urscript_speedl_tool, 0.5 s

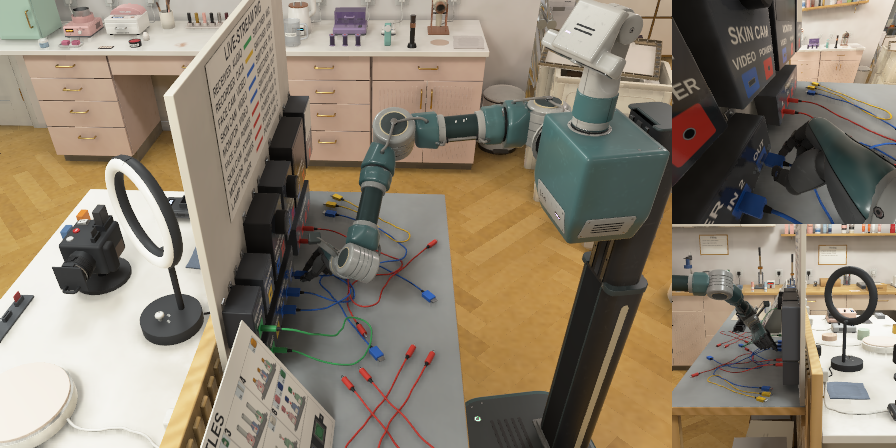R -101 918 1083, -64 76 12, 14 -4 99, 6, tips 17 32 124, 17 61 124, 7 45 63, -10 43 56, -22 41 51. Base. Camera 972, -2 58 81, 100 3 0

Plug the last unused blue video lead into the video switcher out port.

speedl(in_tool([-0.010, 0.001, -0.010, 0.00, 0.00, 0.00]), a=5)
rq_move(255)
set_thumb([-0.001, -0.014, 0.006])
set_index([-0.003, 0.013, 0.007])
set_middle([0.000, 0.000, -0.002])
set_ring([0.000, 0.000, 0.000])
set_little([-0.001, 0.002, 0.000])
set_base([0.000, 0.000, 0.000])
